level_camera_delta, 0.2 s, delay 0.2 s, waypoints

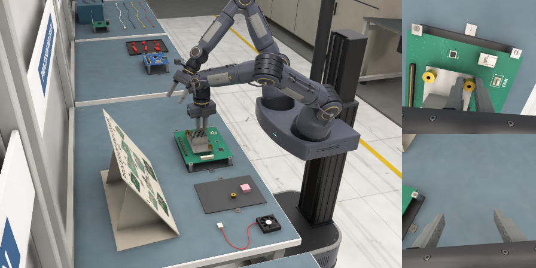R -119 792 1626, -50 77 -40, -63 0 78, 78. L 4 842 1428, 0 100 0, 92 0 40, 17. Base. Camera 908, 0 52 86, 100 0 0

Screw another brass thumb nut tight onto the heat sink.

R500500499500500500500 L499500502500603500484 B500499500
